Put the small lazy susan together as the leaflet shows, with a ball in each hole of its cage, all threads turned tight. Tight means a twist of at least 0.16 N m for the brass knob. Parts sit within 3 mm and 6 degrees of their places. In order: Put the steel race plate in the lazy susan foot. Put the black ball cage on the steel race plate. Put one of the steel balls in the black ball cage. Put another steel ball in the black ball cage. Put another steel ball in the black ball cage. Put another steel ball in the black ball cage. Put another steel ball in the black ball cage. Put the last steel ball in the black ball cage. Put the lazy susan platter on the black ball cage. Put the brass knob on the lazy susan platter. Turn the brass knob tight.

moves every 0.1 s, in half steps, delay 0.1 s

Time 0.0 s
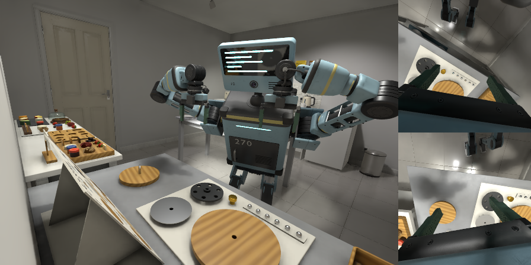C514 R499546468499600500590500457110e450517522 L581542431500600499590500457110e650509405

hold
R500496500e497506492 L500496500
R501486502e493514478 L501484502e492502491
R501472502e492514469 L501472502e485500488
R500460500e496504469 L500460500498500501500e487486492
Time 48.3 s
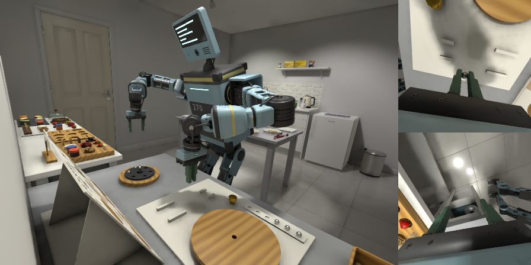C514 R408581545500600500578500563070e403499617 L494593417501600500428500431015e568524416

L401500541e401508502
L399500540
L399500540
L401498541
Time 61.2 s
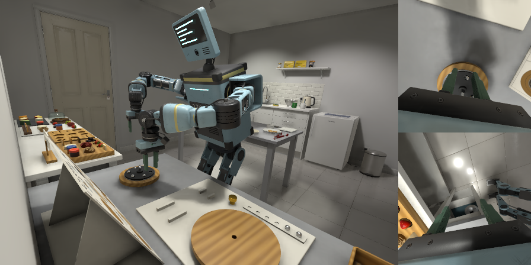C514 R408581545500600500578500563070e403500617 L460593437500600500427500432033e539528420

L597502451e600492476
L597504451e601490483
L598504449e599488490
L598504449
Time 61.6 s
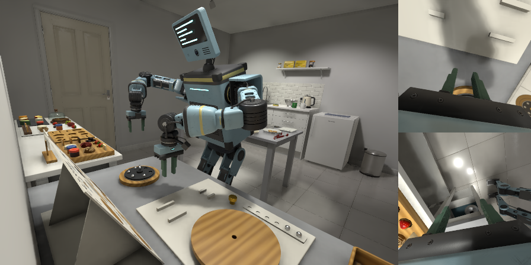C514 R408581545500600500578500563070e403500617 L482594426500600500427500432033e561526416

L597504451
L595502450
L596504448
L598504449
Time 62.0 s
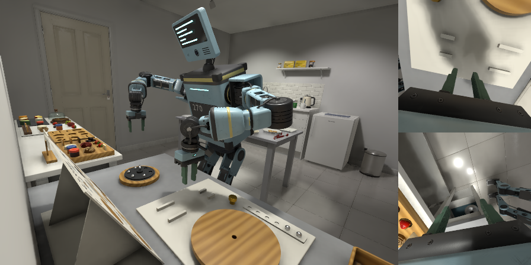C514 R408581545500600500578500563070e403500617 L503595414500600500427500432033e581523418

L597504451
L596504448
L596504448
L596504448
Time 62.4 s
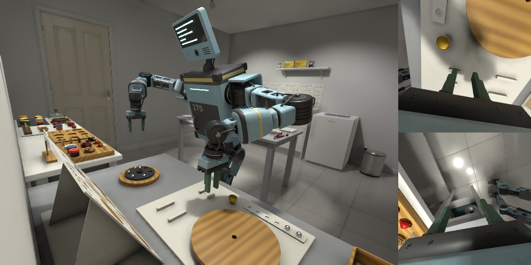C514 R408581545500600500578500563070e403500617 L524596403500600500427500432033e598520424

L596504448
L598504449
L598502449
L598502449
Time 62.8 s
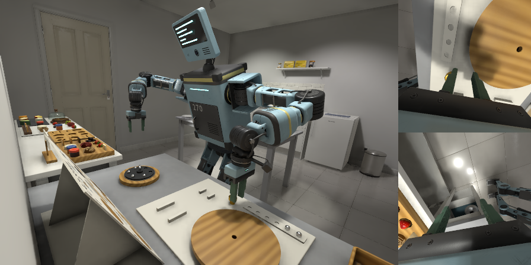C514 R408581545500600500578500563070e403500617 L545597392500600500427500432033e610516430

L596504448
L595504450
L593504450
L576504459
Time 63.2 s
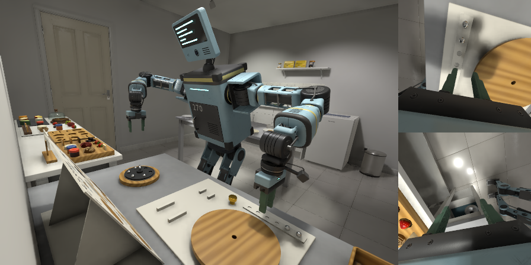C514 R408581545500600500578500563070e403500617 L566598381500600500427500432033e615513434

L554502472
L530500485
L513500494
L504500498
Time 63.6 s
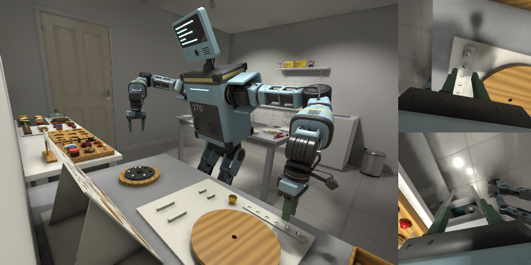C514 R408581545500600500578500563070e403500617 L577598375500600500427500432033e616512435

hold
hold
L501522498
L501544498
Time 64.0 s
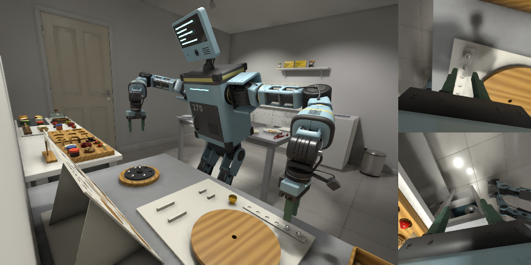C514 R408581545500600500578500563070e403500617 L577600375500600500427500432033e615513434

L501550498
L501542498
L500524500
hold
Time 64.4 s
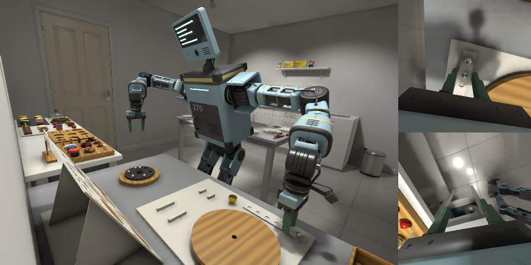C514 R408581545500600500578500563070e403500617 L577609375500600500427500432033e613515432

L500500500
L500500500500500500478
hold
hold
hold
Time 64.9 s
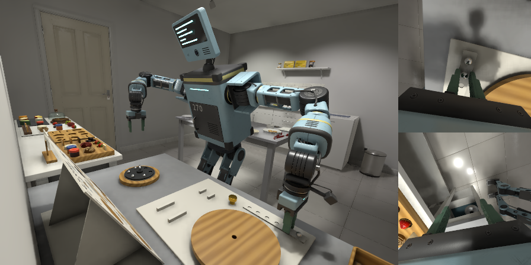C514 R408581545500600500578500563070e403500617 L577609375500600500427500432015e613515432

L500500500500500500495
hold
L500496500
L500476500
L497452501
L482434510
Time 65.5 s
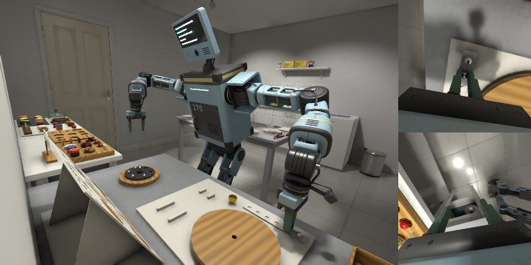C514 R408581544500600500578500563070e403500617 L577605375500600500427500432015e614513433

L461430523
L437454539
L420484552
L411500556
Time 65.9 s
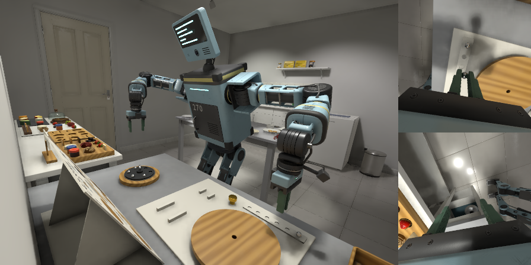C514 R408581545500600500578500563070e403500617 L567594381500600500427500432015e616511435

L411500556
L410500558
L410500558
L410500558
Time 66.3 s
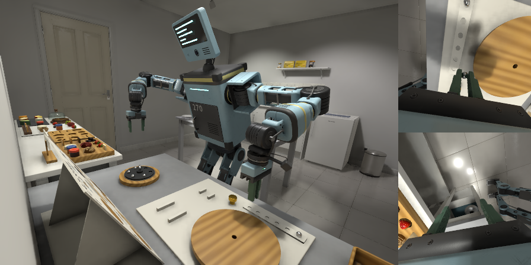C514 R408581545500600500578500563070e403500617 L547594394500600500427500432015e610515430

L411500556
L411500556
L412500557e445522472
L411500556e436520471
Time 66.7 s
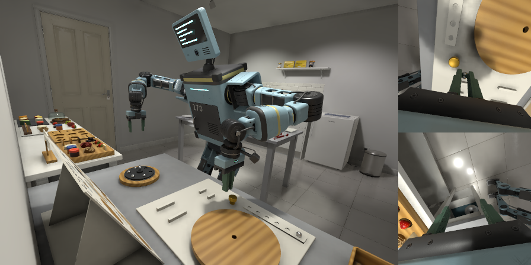C514 R408581545500600500578500563070e403500617 L528594406500600500427500432015e599520424

L411500556e430520472
L411502559
L411500556
L412498554
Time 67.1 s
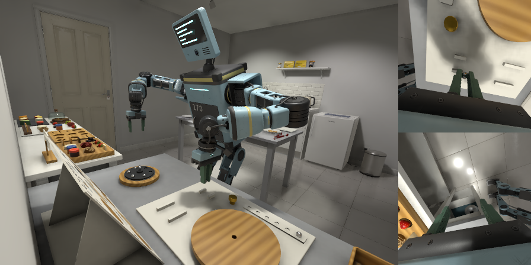C514 R408581545500600500578500563070e403500617 L508594419500600500427500432015e582526419

L411498556
L411500556
L411500556
L411500556e402514504
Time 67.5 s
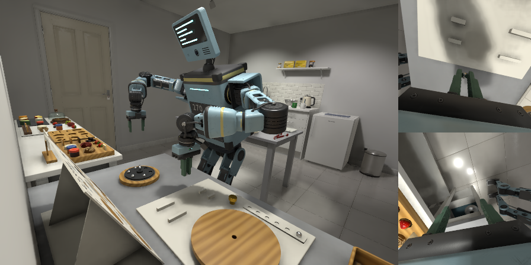C514 R408581545500600500578500563070e403500617 L489593431500600500427500432015e562531417

L411500556e403510510
L411500556e404512517
L412500557e404512524
L412500557
